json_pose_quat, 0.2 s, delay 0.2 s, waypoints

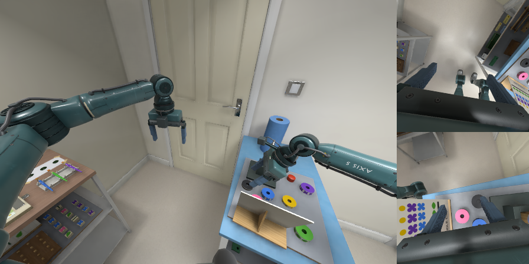R 491 -146 143, 10 46 -88, 97 -22 0, 75. L 524 201 256, 0 0 -100, 0 -100 0, 110. Base. Camera 117 15 570, 83 14 -55, 16 -99 0
{"right": {"position": [0.491, -0.146, 0.143], "rotation": [0.154, -0.759, -0.603, -0.190], "gripper": 0.075}, "left": {"position": [0.524, 0.201, 0.256], "rotation": [0.000, 1.000, 0.000, 0.000], "gripper": 0.110}, "base": [0.000, 0.000, 0.000]}

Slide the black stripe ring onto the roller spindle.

{"right": {"position": [0.507, -0.146, 0.124], "rotation": [0.122, -0.844, -0.477, -0.212]}, "base": [0.000, -0.001, 0.001]}
